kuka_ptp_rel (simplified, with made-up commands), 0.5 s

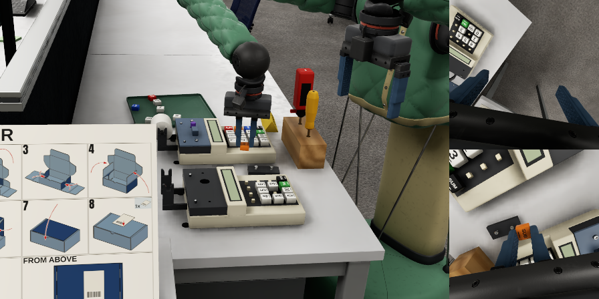R joints 101 23 -107 109 -85 75 32, 670 56 95, 0 -1 -100, 79 -61 0, 21. L joints 110 67 -91 103 -79 105 -143, 716 467 353, 0 0 -100, 0 100 0, 110. Torso joints 523. Base. Camera 1479 1145 711, -51 -74 -43, -84 55 5

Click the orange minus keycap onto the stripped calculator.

R: PTP_REL {A1 -2.35, A2 -10.05, A3 1.60, A4 -11.11, A5 1.44, A6 0.48, A7 -12.24}
R: GRIP(0.0)
L: PTP_REL {A1 0.06, A2 -0.08, A3 0.02, A4 0.10, A5 0.02, A6 0.06, A7 0.17}
